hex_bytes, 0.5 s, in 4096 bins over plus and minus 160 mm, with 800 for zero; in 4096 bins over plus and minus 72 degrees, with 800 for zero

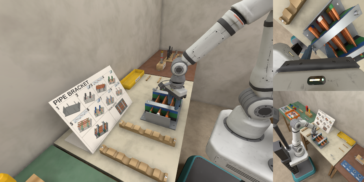R 186 446 539, 0 100 1, -45 -1 89, 47. Base. Camera 558, -2 54 84, 100 4 0

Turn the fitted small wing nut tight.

7B292F8057FC802764940800800800
